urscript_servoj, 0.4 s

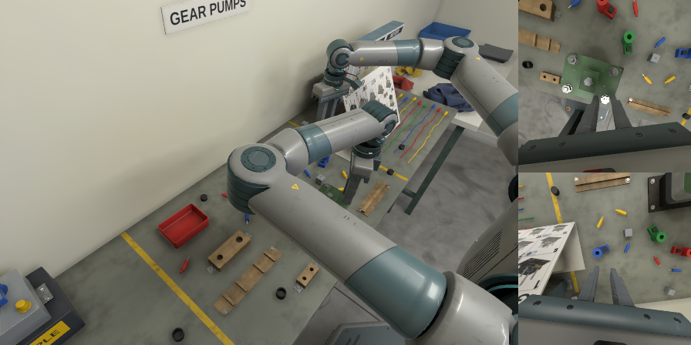R joints 103 46 -103 89 -81 87 59, 663 -323 171, 0 0 -100, 29 96 0, 27. L joints 95 5 -89 113 95 -90 133, 430 -87 155, 0 0 -100, 42 -91 0, 27. Torso joints 711. Base. Camera 271 525 777, 45 -56 -69, -76 -65 4
servoj([1.8048, 0.7947, -1.7898, 1.5521, -1.4118, 1.5202, 1.0257]) # right
rq_move(202) # right
servoj([1.6621, 0.0885, -1.5497, 1.9734, 1.6601, -1.5621, 2.3234]) # left
rq_move(201) # left
set_torso([0.711])
set_base([0.000, 0.000, 0.0000])

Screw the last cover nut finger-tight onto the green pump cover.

servoj([1.8052, 0.7946, -1.7898, 1.5530, -1.4119, 1.5204, 1.0267]) # right
servoj([1.6608, 0.0890, -1.5482, 1.9744, 1.6611, -1.5651, 2.2804]) # left
rq_move(255) # left
set_base([0.000, 0.000, -0.0002])
